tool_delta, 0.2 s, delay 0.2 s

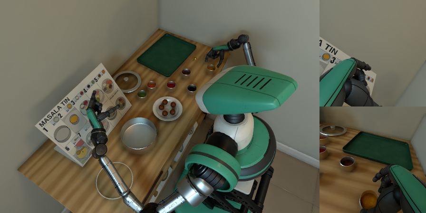R 330 921 1004, -28 89 -36, -79 0 61, 46, tips 15 5 124, 15 88 126, 6 44 74, -10 40 66, -22 39 60. L -238 739 569, 44 -2 90, 83 37 -41, 72, tips 15 12 123, 15 -106 124, 6 -44 75, -10 -40 66, -21 -39 60. Base. Camera 999, 0 81 59, 100 0 0

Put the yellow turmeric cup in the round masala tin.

R486499524501499500499t499502500i500499500m500500500r500500501l501500500 L500500500500500500499t500500500i500500500m500501500r500500500l501500500 B500500500
